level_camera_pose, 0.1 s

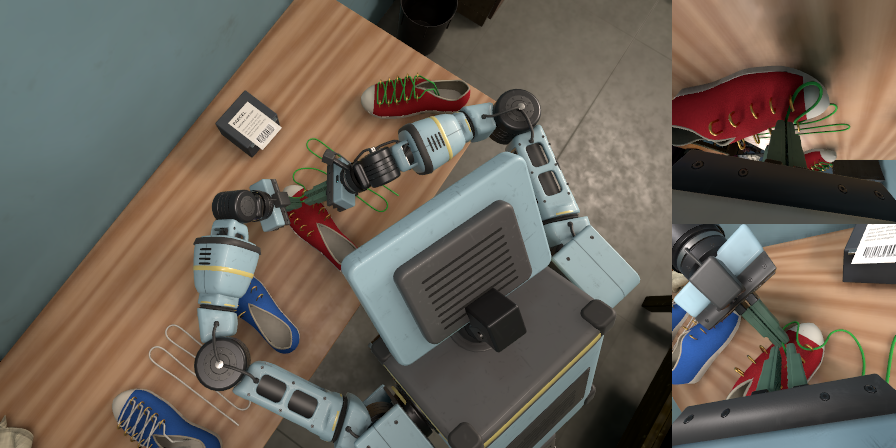R -50 1076 269, -75 65 -16, 0 25 97, 9. L -88 1096 258, 53 81 23, -32 -5 94, 1. Base. Camera 1175, 1 98 19, 100 -1 0
R488769317425565484500525597009 L478774315553581523468495594001 B500500500

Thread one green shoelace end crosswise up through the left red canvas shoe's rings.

R490767318426565484501525597010 L478774315553581523468495594000
